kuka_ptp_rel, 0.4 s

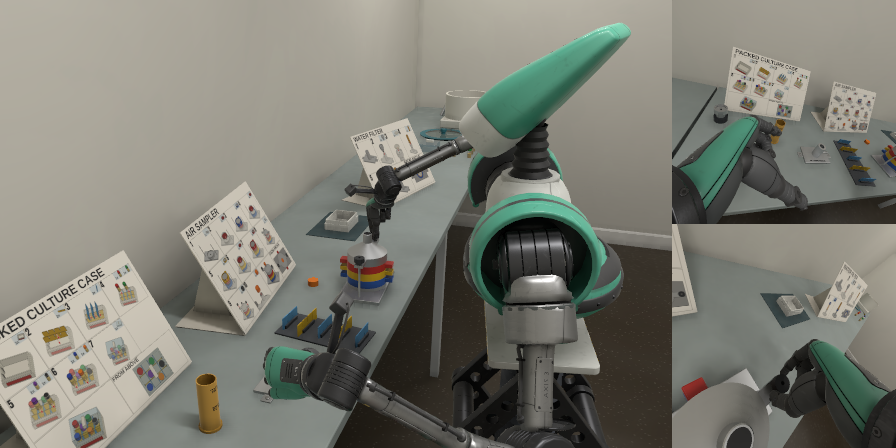R joints 25 103 -48 112 51 -66 102, 364 -562 131, -1 -1 -100, 35 -94 1, 15, tips 17 26 125, 15 68 125, 7 45 63, -10 43 56, -22 42 51. L joints -6 27 36 122 86 -86 21, 378 284 242, 0 -82 -57, -100 1 -1, 68, tips 15 9 124, 15 -103 125, 6 -44 74, -10 -40 66, -21 -39 60. Torso joints 348. Base. Camera 154 1136 828, 17 -92 -36, -98 -18 -1

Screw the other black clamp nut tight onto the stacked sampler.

R: PTP_REL {A1 -6.41, A2 11.10, A3 -4.53, A4 -2.94, A5 12.95, A6 40.31, A7 -41.09}
R: GRIP(19.4)
R: SET_thumb({thumb_x -1.0, thumb_y -3.1, thumb_z 0.0})
R: SET_index({index_x -0.1, index_y 2.2, index_z 0.0})
R: SET_middle({middle_x 0.0, middle_y -1.1, middle_z 5.0})
R: SET_ring({ring_x 0.1, ring_y -1.1, ring_z 2.4})
R: SET_little({little_x -0.6, little_y 0.8, little_z 2.5})
L: PTP_REL {A1 0.07, A2 0.04, A3 -0.11, A4 -0.07, A5 -0.06, A6 0.04, A7 0.03}
L: GRIP(67.6)
